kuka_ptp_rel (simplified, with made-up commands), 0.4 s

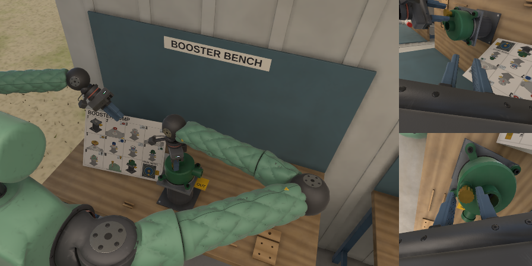R joints 85 53 -93 129 -97 86 132, 587 -175 1028, 0 0 -100, 82 57 0, 36. L joints 84 58 -84 125 109 -50 -125, 635 92 1154, 1 -73 -69, 6 69 -73, 24. Torso joints 760. Base. Camera -151 -510 1997, 68 22 -70, 34 -94 4

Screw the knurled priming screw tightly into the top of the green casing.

R: PTP_REL {A1 1.34, A2 1.19, A3 1.38, A4 0.52, A5 2.25, A6 1.37, A7 -0.88}
R: GRIP(69.8)
